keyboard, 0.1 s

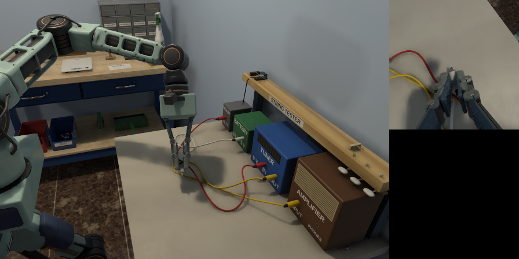R -32 494 624, 6 85 -52, -99 1 -10, 11. Camera 1390, 0 53 85, 100 -1 0

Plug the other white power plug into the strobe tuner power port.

> d5 r3 w2 q4 x11
